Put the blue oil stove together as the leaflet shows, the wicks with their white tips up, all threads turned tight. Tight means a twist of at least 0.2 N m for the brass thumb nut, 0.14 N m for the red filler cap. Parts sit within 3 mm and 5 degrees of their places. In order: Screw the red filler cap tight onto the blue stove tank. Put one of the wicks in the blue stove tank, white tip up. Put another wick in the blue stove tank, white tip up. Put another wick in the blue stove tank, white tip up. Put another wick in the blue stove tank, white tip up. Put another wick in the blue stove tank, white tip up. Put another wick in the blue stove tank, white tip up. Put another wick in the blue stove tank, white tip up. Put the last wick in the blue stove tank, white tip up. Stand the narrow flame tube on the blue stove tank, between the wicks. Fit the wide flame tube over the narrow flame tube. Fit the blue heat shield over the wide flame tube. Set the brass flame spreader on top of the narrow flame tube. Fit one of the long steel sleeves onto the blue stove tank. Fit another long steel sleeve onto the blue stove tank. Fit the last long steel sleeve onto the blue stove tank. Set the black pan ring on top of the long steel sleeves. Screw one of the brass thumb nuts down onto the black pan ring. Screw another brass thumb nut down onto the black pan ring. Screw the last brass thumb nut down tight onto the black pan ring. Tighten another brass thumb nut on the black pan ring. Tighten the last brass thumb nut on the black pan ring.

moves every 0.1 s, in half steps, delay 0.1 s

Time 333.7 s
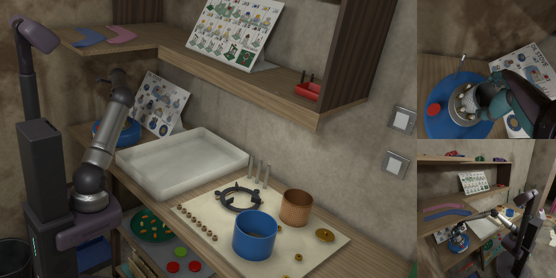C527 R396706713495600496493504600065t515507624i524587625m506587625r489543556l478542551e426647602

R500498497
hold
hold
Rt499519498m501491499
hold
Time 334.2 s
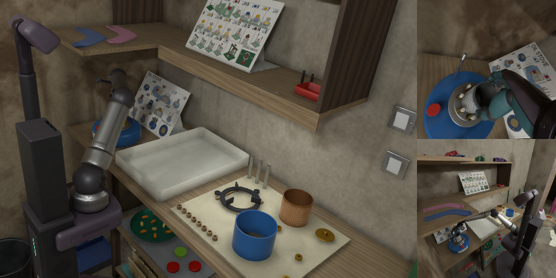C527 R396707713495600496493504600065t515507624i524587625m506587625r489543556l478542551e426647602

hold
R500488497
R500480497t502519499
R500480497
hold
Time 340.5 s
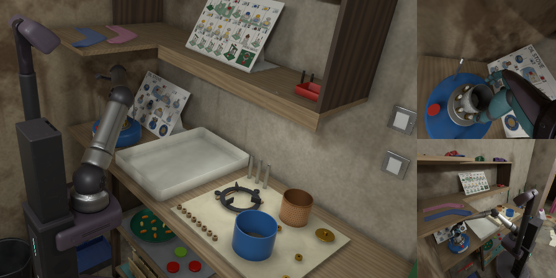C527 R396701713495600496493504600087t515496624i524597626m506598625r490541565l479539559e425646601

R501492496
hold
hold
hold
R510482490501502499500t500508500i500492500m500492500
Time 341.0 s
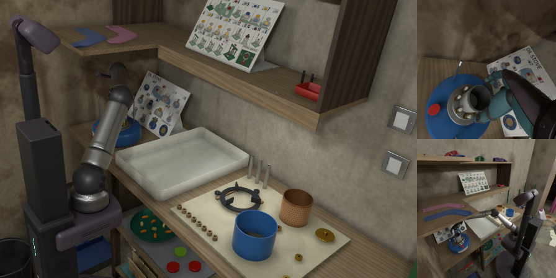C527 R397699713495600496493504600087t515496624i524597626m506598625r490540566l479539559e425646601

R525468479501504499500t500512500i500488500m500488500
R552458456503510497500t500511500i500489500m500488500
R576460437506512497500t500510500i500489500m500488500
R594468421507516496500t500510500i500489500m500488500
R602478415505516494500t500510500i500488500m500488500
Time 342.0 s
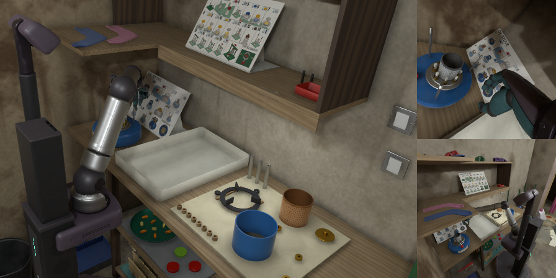C527 R429690688502600504512496599027t515526625i524567626m506568625r490540566l479539559e433626572

R605500412508522491500t500503500i500498500m500499500r501500500l500499500
R606500413508522491500t501509499i499497500m500497500r500500499l500500499
R606502413508524491500t501513497i499495499m500496499r500500497l501500497
R608502412508524491500t500498501i500502501m500501501r500500501l500500501
R605504412508526491500i501504501r500500502
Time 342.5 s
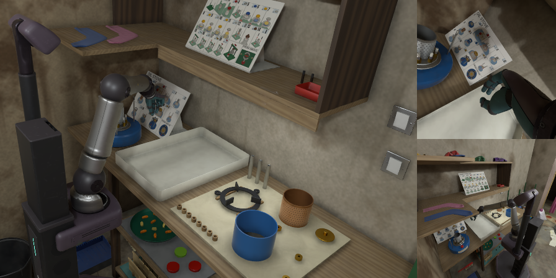C527 R452691670509599509528488595010t516537622i523560624m506562624r490540563l479539557e430618555

R606504410510526490500t499492502r500500502l500500502
R605506412510526490500
R606506410510526490500
R605506412510526490500
R605508412510526490500
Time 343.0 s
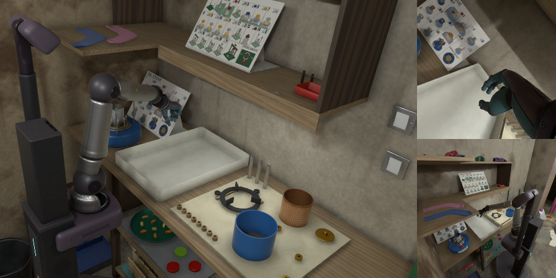C527 R475692651518597514545479587022t515528624i524565626m506566626r490540566l479539560e423615544

R605508412510526490500
R605510412510528490500
R605508412510528490500
R603508413510526490500
R602510415510526490500
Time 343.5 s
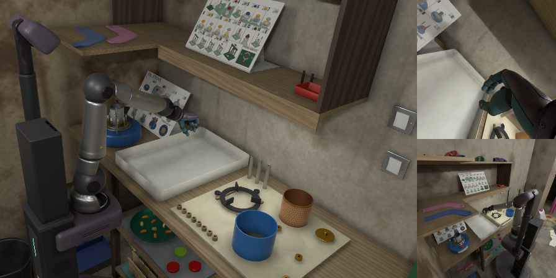C527 R498694633528595516559470575022t515528624i524565626m506566626r490540566l479539560e420614541

R594508421508524491500
R583510430508522491500
R579506434507520493500
R586508429508522491500
R598508419508524491500
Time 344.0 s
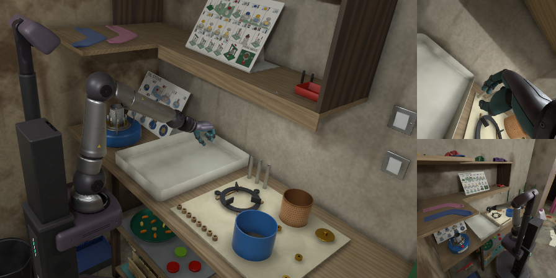C527 R518697618536592517569462562022t515528624i524565626m506566626r490540566l479539560e420615545

R605510415510526490500
R608512412510526490500
R606512413510526490500e545520554
R606514413510524490500e553524552
R603514413510524490500e559528548
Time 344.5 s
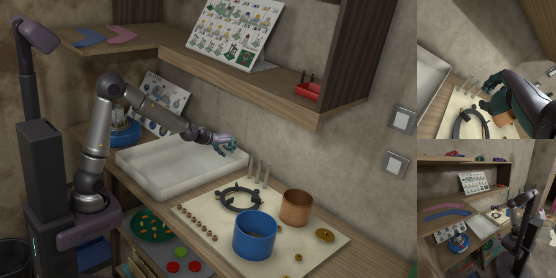C527 R540699601545588515576453545022t515528624i524565626m506566626r490540566l479539560e426618555

R603516413508524491500
R603516413508524491500
R605518415508522491500
R605520415508520491500
R604522416508520491500
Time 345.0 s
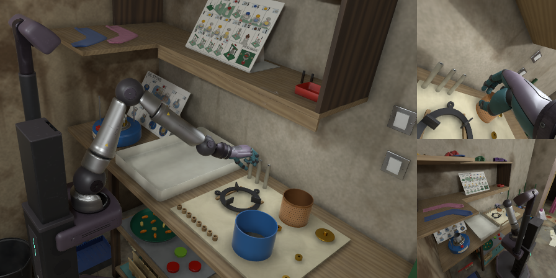C527 R563703582553584513579446529022t515528624i524565626m506566626r490540566l479539560e441624562

R604522416507520493500
R602526418507520493500
R602528418507518493500e585564506
R595534422507516493500
R576536437504512493500
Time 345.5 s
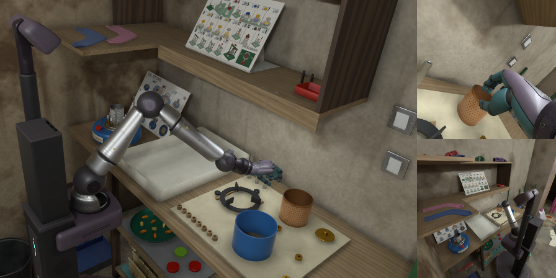C527 R586709565558581509579441514022t515528624i524565626m506566626r490540566l479539560e459635564

R552536456503510494500
R526524475
R511510488
R501500496
hold
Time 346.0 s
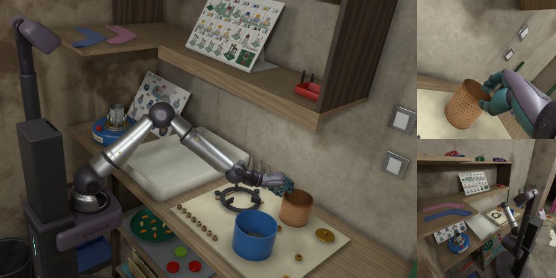C527 R596714557561579507578439509022t515528624i524565626m506566626r490540566l479539560e469645564

hold
hold
hold
R497498500
R497498503
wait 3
R500512500
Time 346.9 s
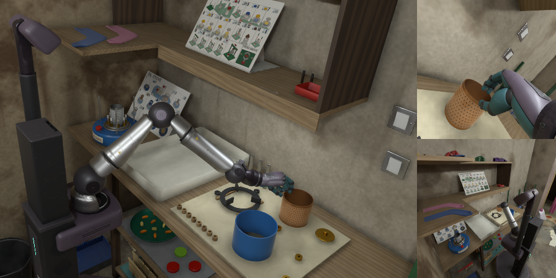C527 R595714558561579507578438509022t515528624i524565626m506566626r490540566l479539560e469645565

R500524500
R500534500
R500534500
R499532499
R499528499
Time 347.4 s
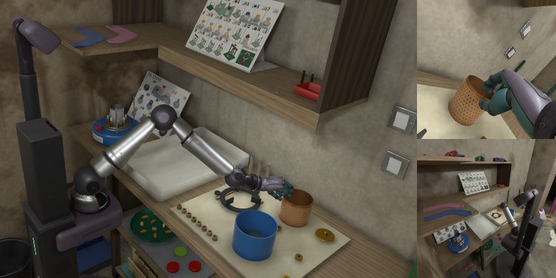C527 R596720558561579507578439509022t515528624i524565626m506566626r490540566l479539560e471648566

R499520499
R499510499
hold
hold
Rt500506500i500495500m500494500
hold
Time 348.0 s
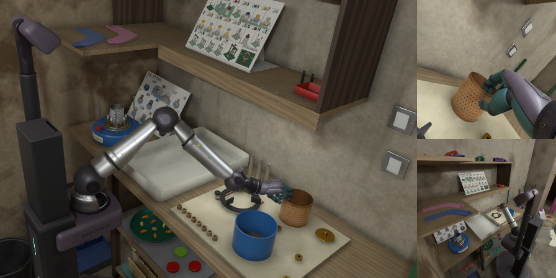C527 R596723558561579507578438509022t515528624i524565626m506565626r490540566l479539560e473650567

Rt500506500i500494500m500494500
Rt500505500i500494500m500494500
Rt500505500i500494500m500494500
Rt500505500i500494500m500494500
Rt500501499i499498499m500498499
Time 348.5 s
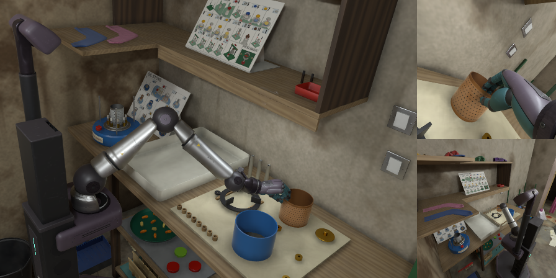C527 R596723558561579507578438509005t515537625i524557626m506556626r490540566l479539560e473650567

Rt501509496i498494497m500496497r500500499l500500499
R497500500t502517493i498491496m500493495r500500497l501500497
Rt502522491i498490496m499491495
R497496500t502520492m499491495r500500497l501501497
R497488500r500500497
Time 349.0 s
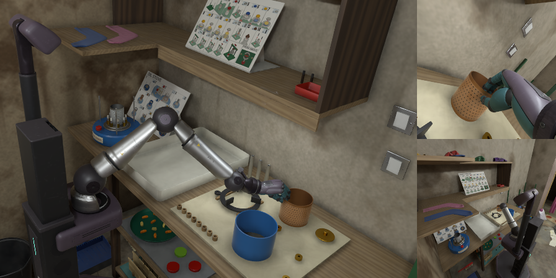C527 R596724558561579507578439509000t515539623i523554625m506554625r490540563l479539557e473650567

R497476500500498500500r500500497l500500498
R493456504500496500500r500500497l500500498
R487438507501492499500
R478418518501488499500r500501497l500501498
R467406526501484499500
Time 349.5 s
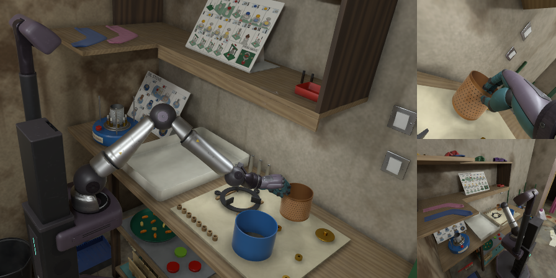C527 R595716559561579509578439511000t515539623i523554625m506554625r490540559l479540554e470646564

R453398538500480500500
R442398550500478500500r499501499l500501499e432432464
R430404560500476500500e427436467
R421414569501474499500
R413424572501472499500r500501499l500501499
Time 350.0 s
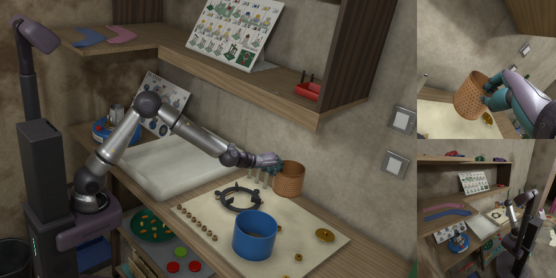C527 R584696569558579518576439523000t515539623i523554625m506554625r490541557l478541552e458632556

R410432575500472500500
R406440576500470500500
R403446579500470500500
R402450578500468500500
R401452579500466500500
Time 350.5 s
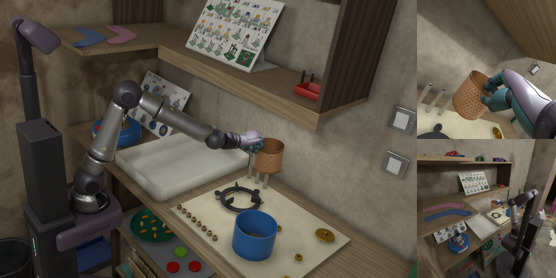C527 R564683586554579530569439539000t515539623i523554625m506554625r490542556l478542551e442621550

R399456581501466501500
R399460581501466501500
R398464580503466500500
R398466580501464499500
R396468578501464499500
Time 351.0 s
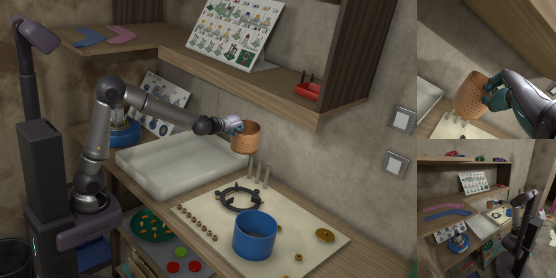C527 R542674604544579542557439554000t515539623i523554625m506554625r490542556l478542551e429616545

R396470578500464500500
R396472578500464500500
R396472578500462500500
R395474580501462501500
R393476578501462501500
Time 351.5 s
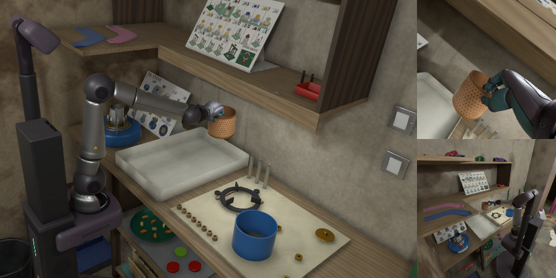C527 R520668622532579552541439568000t515539623i523554625m506554625r490542556l478542551e420615541

R392478577501464501500
R393478575501464499500
R392478577501464499500
R393480575501462499500
R392482577501462501500
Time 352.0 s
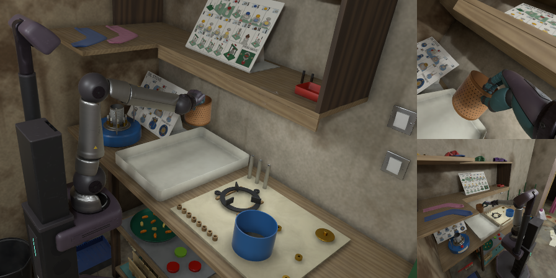C527 R496664639517579559521439576000t515539623i523554625m506554625r490542556l478542551e416614540

R391484575501464501500
R391486575501464501500
R391486575500466500500i499493497r500501500
R392488574501466499500
R390490573503466500500
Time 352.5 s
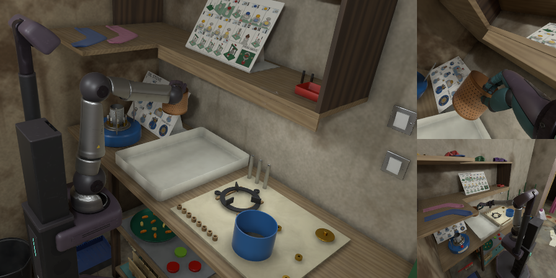C527 R472661657500579561500439579000t515539623i524554625m506554625r490543556l478542551e417614542

R388490573503466500500
R388492573501468501500
R388494573501468501500
R389498571501470501500
R389500571501470501500
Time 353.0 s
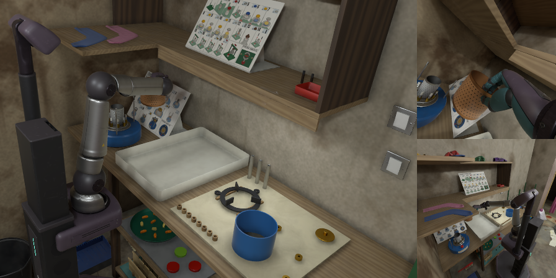C527 R448660673485579559481439577000t515539623i524554625m506554625r490543556l478542551e420615548

R388504570501472501500
R386508569501472499500
R387514567503474500500
R392522563503476500500
R400530557501478501500
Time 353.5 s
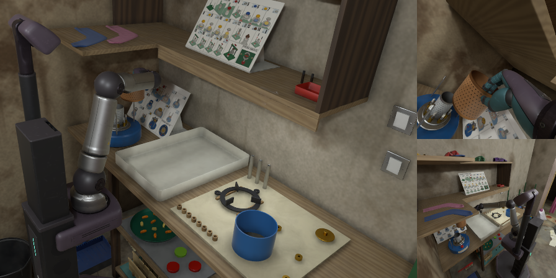C527 R423663689473579555465439571000t515539623i524554625m506554625r490543556l478542551e424618559

R414540548501480501500
R430546539501484501500
R450546527501488501500
R465540517503492500500
R480532506
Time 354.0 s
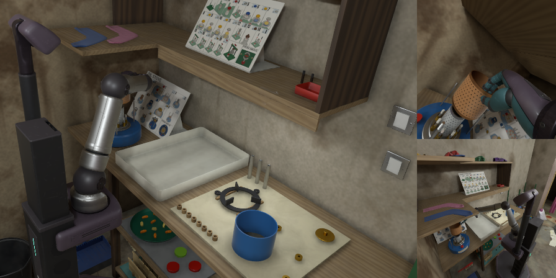C527 R407672698466579551457439566000t515539623i524554625m506554625r490543556l478542551e426623571

R492524500
R499512499
R500504497
hold
hold
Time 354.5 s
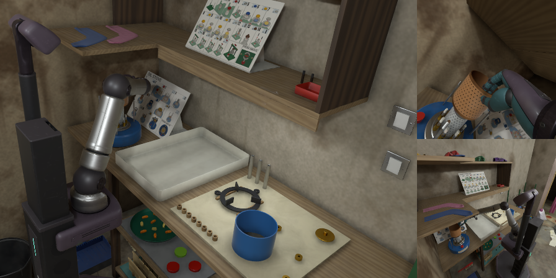C527 R405676699466579551456438565000t515539623i524554625m506554625r490543556l478542551e427625574

hold
hold
hold
R503496494
hold
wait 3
